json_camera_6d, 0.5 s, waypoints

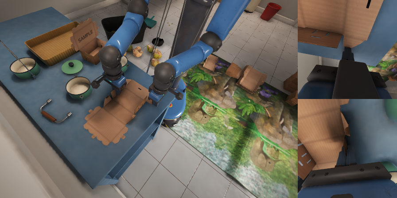R -158 -39 674, -8 51 86, -81 -54 24, 5. L 35 21 677, -10 52 85, 59 -66 47, 0. Base. Camera 593, 10 -52 -85
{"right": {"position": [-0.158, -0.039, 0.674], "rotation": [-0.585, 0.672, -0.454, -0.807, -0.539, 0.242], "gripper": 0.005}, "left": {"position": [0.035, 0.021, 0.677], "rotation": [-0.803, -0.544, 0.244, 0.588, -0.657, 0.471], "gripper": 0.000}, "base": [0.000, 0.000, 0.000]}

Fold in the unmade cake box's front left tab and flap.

{"right": {"position": [-0.157, -0.038, 0.674], "rotation": [-0.581, 0.661, -0.476, -0.808, -0.538, 0.240], "gripper": 0.000}, "left": {"position": [0.029, 0.007, 0.667], "rotation": [-0.806, -0.528, 0.267, 0.587, -0.653, 0.479], "gripper": 0.000}, "base": [0.000, 0.000, 0.000]}
